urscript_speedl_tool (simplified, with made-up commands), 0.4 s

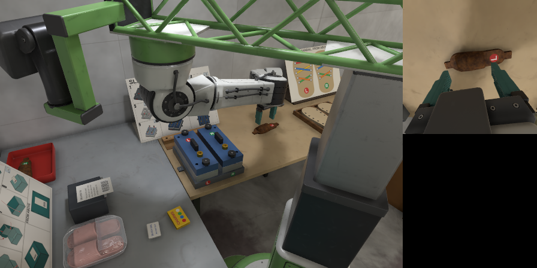R 323 679 1079, 0 100 0, 85 0 53, 83. Base. Camera 717, 1 58 81, 100 -1 0

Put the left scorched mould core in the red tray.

speedl(in_tool([0.000, 0.001, 0.009, 0.00, 0.00, 0.00]), a=5)
rq_move(30)
set_base([0.000, 0.000, 0.000])
